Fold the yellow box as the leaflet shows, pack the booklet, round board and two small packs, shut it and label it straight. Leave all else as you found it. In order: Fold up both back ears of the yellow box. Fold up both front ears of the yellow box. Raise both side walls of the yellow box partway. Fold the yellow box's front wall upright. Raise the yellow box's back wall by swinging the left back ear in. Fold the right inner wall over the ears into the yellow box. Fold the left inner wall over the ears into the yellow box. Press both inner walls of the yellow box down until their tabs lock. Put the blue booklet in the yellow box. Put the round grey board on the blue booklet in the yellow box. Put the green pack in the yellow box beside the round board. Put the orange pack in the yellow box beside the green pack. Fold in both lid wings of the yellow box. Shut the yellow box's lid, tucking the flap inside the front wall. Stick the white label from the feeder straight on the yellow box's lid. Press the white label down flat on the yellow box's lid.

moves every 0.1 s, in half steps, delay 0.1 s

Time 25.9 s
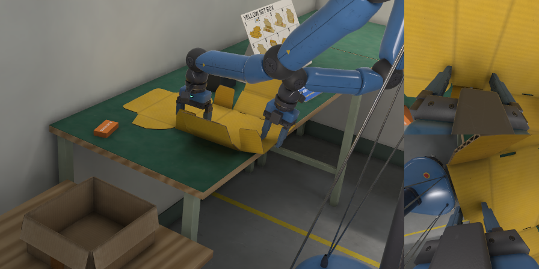C528 R569721659483598510417480552046e655664677 L506724680500600500585500447091e562643627

R490464506509500514500
R486462509511500515500
R481464512509500514487
R478472513507500512500
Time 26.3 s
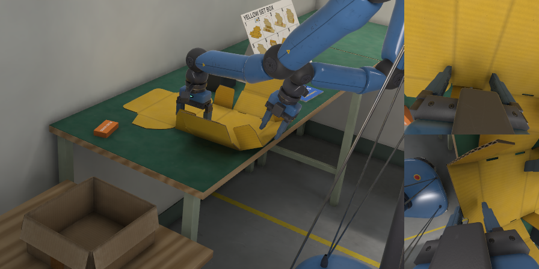C528 R567713660473595516419469550047e657664677 L506724680500600500585500447091e562643627

R478478513506500510475
R474486516503500505500
R471496518499500498473
R472502516490502481500
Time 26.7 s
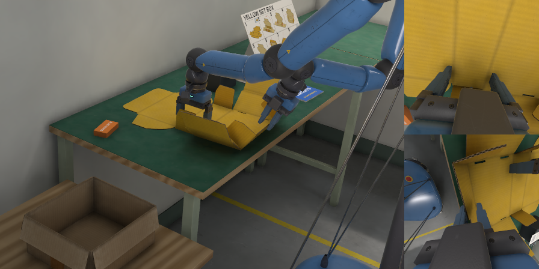C528 R562709663469593519421464549017e656664677 L506724680500600500585500447091e562643627

R474506514481502469487
R479504511479500466500
R484502508481500469500
R490500506485502478500
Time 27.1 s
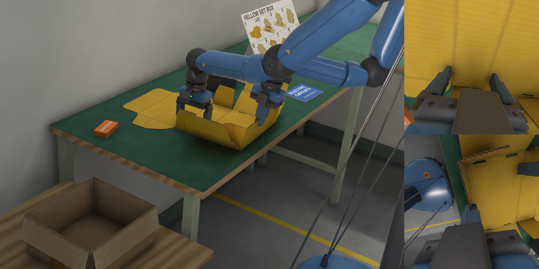C528 R558710665491599506415489552003e644663675 L507724680500600500585500447091e562643627

R495500503491502486500
hold
hold
hold
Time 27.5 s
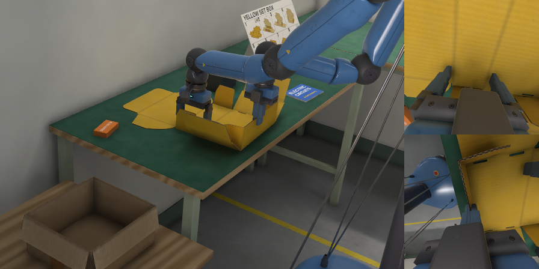C528 R557710666499600501415499552003e636661675 L507724680500600500585500447091e562643627

hold
hold
R500502500
hold
R500502502
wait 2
L503484495
L498458491
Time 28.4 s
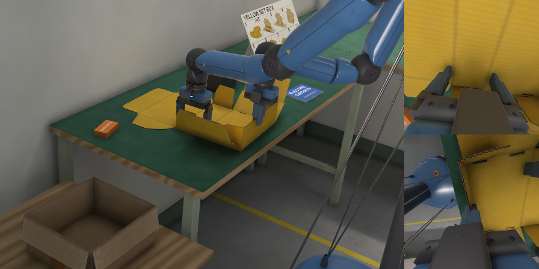C528 R557710666499600500415499552003e636661675 L507724680500600500584499447092e562643627

R500500500 L485454484
L482474473
L478490464
L476496462
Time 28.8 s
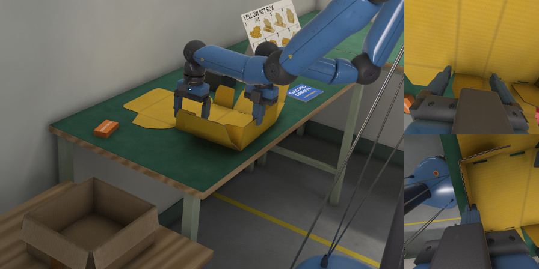C528 R557710666499600501415499552002e636661675 L504716675500600500585500447092e563646624

L488500471
L506500485
L514494491
L516488492
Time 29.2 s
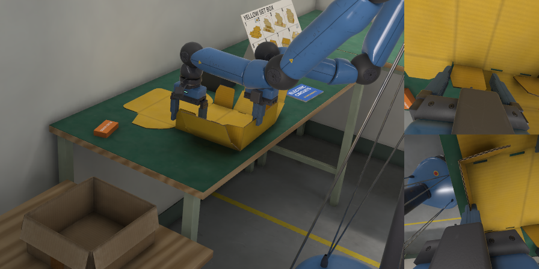C528 R557710666499600500415499553002e636661675 L502716670500600500585500447092e563647620

L519484490
L519480490
L521480489
L523482489
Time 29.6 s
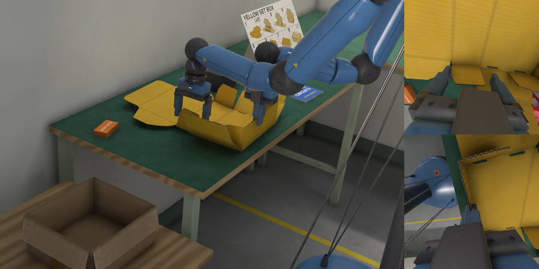C528 R558710666500600500415500552002e636661675 L505711669499600500585501447093e567650617

L526482486
L531482483
L533484481
L536488478
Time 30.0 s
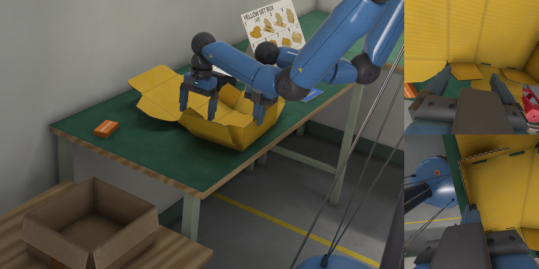C528 R558710666500600500414500552003e636661675 L509706666498600501585502447093e571653615

L540492477
L542494477497500495491
L540498479
L536504480497500495482
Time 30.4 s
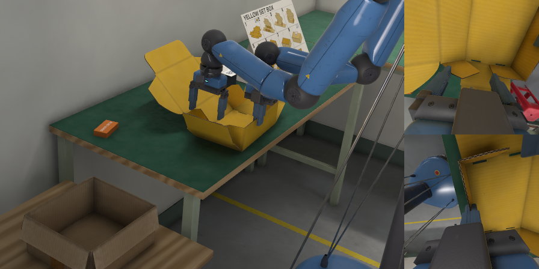C528 R558710666500600500414500552003e636661675 L517702662498600501585502447093e576657610

L533508481
L531512483497500495482
L526516484
L524516487
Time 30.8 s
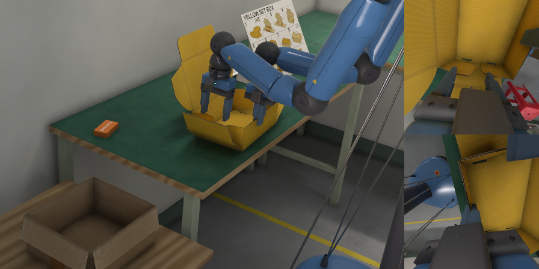C528 R558710666500600500414500552003e636661675 L523703658499600500585502447068e582659606

L521518489
L516518492
L510518494
L505518497
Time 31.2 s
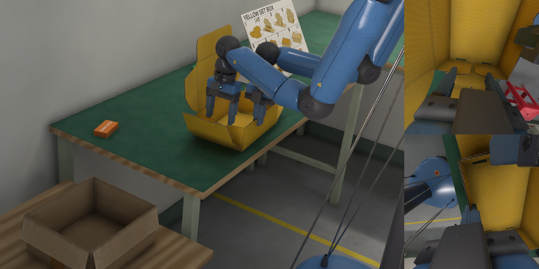C528 R558710666500600500415500552002e636661675 L527705656499600500585501447067e585661604

L500516500
hold
hold
R495500503500502500512
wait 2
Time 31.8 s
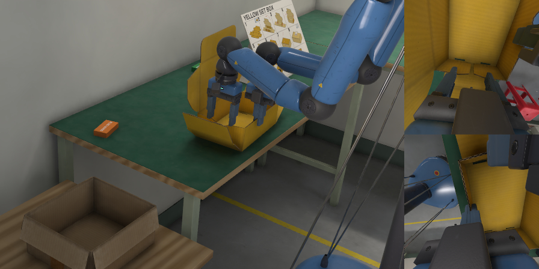C528 R558710666500600500415500552002e636661675 L527705656499600500585501447067e586661603

hold
hold
hold
R501482506
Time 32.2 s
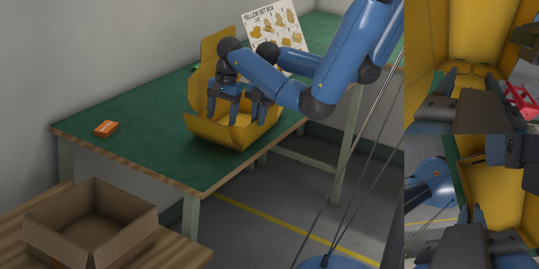C528 R558710666499600500415499553014e636661675 L527705656499600500585501447067e586661603

R507446516498502500500
R509432541496512501500
R508442578491528504500
R508454605488540507500
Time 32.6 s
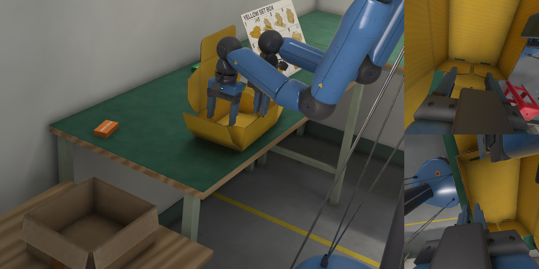C528 R559702668499600499416499554014e637661677 L527705656499600500585501447067e586661603

R508460615485548511500
R507460619484550515500
R509460619486550515500
R510464613485552513500
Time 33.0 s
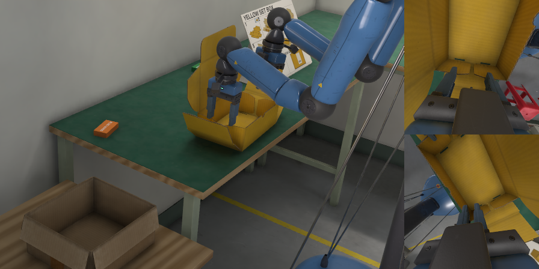C528 R562690694487599490441501581014e641662683 L527705656499600500585501447067e586661603

R512470606479554511500
R517476592471558510500
R524484580462564505500
R527490570454566502500
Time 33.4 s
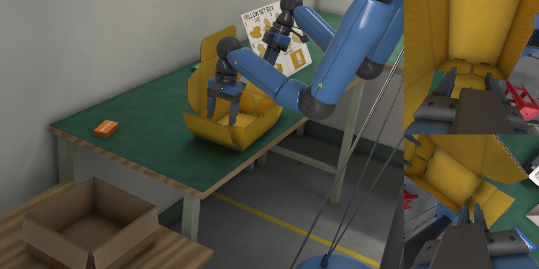C528 R566683717472594482479513597014e643662690 L527705656499600500585501447067e586661603

R527492568451566501500
R529498570449560498500
R530512573449550498500
R528530572451532501500
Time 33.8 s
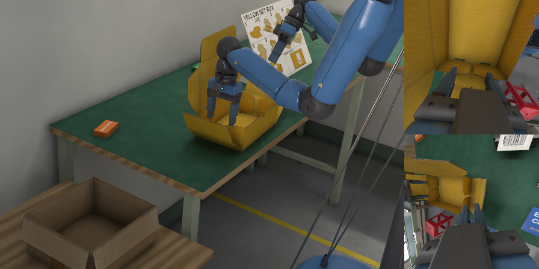C528 R573681733457584466526548584014e645661696 L527705656499600500585501447067e586661603

R527546570458512505500
R524558565462500505500
R509564539467492501500
R494568509472484496500
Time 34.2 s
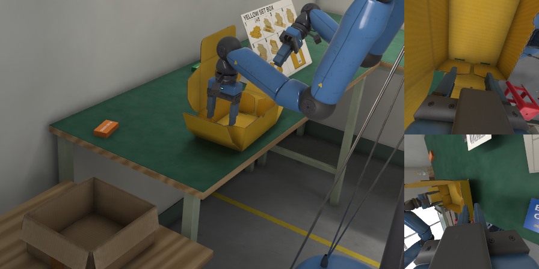C528 R579688746449569448534571561014e645658709 L527705656499600500585501447067e586661603

R485572484479484495519
R477574466488492497500
R471562456496498499539
R470522454
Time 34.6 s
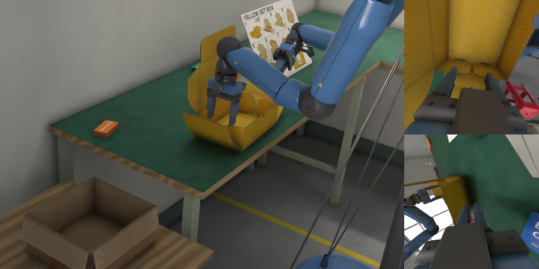C528 R578705746456556430530583548014e639652719 L527705656499600500585501447067e586661603

R471488456502500499540
R471472456505500497532
R469466456505502495500
R468468453507500496500
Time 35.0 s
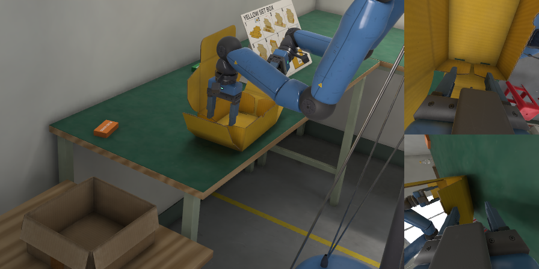C528 R572705736457558431530582549069e639656711 L527705656499600500585501447067e586661603

R468474451507500497500
R465480449505500497500
R463486446503500497500
R464490451505500495500
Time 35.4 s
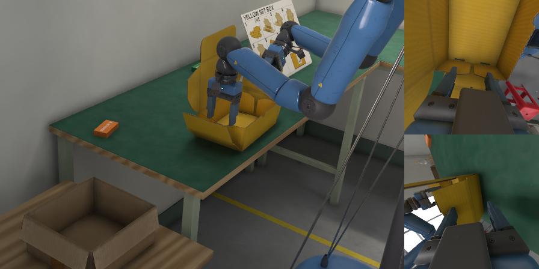C528 R565698725458563434533578553072e640659703 L527705656499600500585501447067e586661603

R467494455510500494500
R472498461514500491500
R475504465519500488500
R479512468522500487500
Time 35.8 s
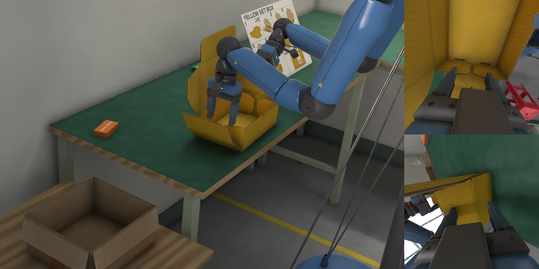C528 R558697715462570440537572559072e640660697 L527705656499600500585501447067e586661603

R480518473524500485500
R481524477524500483500
R484530482526500484500
R489534487526500486500
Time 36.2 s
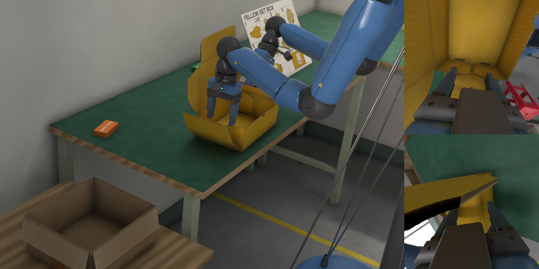C528 R554700708471584454544555571072e638660693 L527705656499600500585501447067e586661603

R491538494525500491500
R496542501522502501500
R499542506525502508500
R503538513530502511500
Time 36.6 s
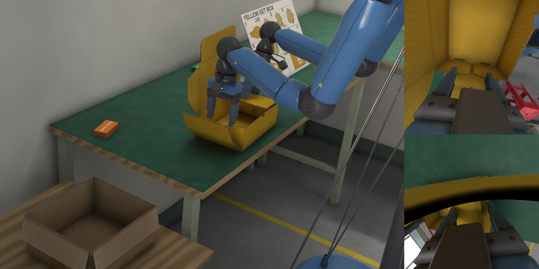C528 R553708707475592471548538580072e638661689 L527705656499600500585501447067e586661603

R506532518537504511460
R510528519541508508460
R510526519544510506460
R509526514541510508500
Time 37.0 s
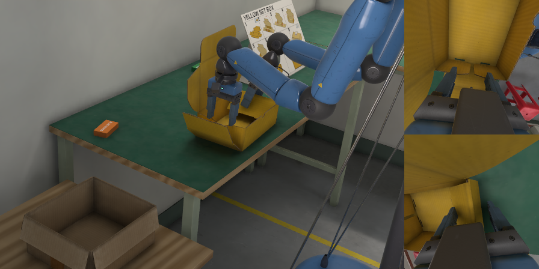C528 R555714710468595498548519586072e648663683 L527705656499600500585501447067e586661603

R506520510535508508460
R501512506519504505460
R501506506506502499460
R504508511501502496468
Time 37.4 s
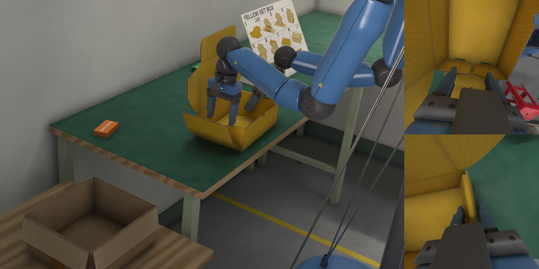C528 R556717711463590522552501585032e655664680 L527705656499600500585501447067e585661603

R505508514
hold
hold
hold
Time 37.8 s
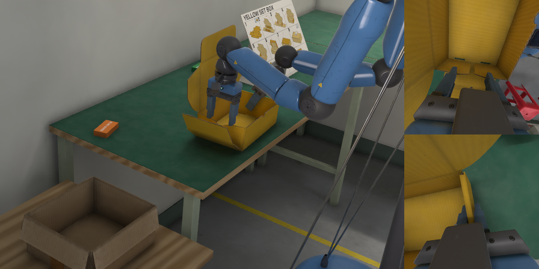C528 R556717711462590521553503585016e655664680 L527705656499600500585501447067e585661603

hold
R503510507
hold
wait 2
L498478500500498498500
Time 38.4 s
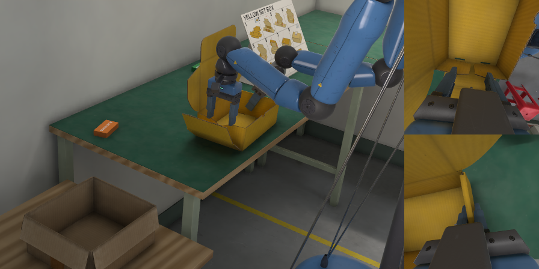C528 R556717712462590521553502585015e655664680 L527705656499600500585501447067e585661603

L497440497504492499460
L488418489516472504460
L483418476527448506460
L477434466531436499460
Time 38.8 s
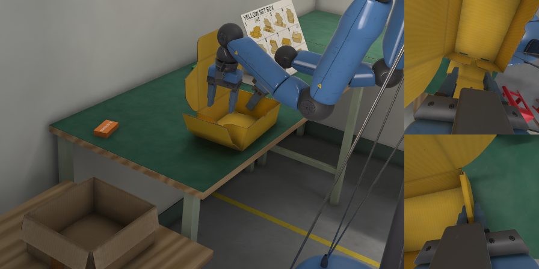C528 R556717712462590521553502585015e656664680 L526691654497600509592506461052e585661602

L472454463531432489469
L468474462530430478500
L466488461528432470500
L466492459527432463500
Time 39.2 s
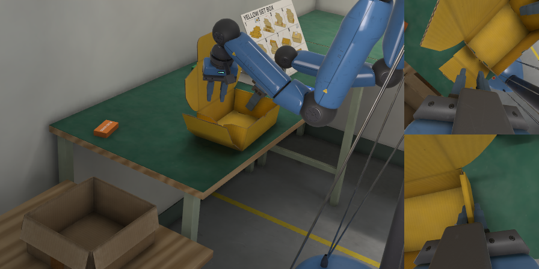C528 R556717712462590522553502585015e655664680 L520682645498595530599498514028e585662596

L466492459528432461500
L466492459527434457500
L464496459525438455500
L461508454524448452500
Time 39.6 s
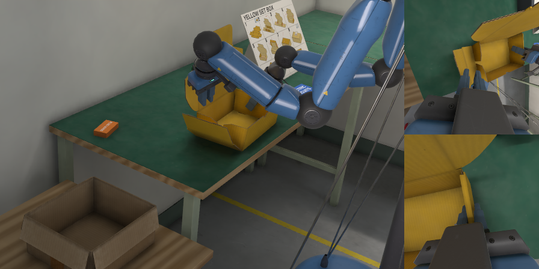C528 R556717712462590522553502585015e656664680 L512680635506586550574462556014e581661592

L457524449524462452500
L455540448522480460500
L456552451522496468500
L464556461519504474500
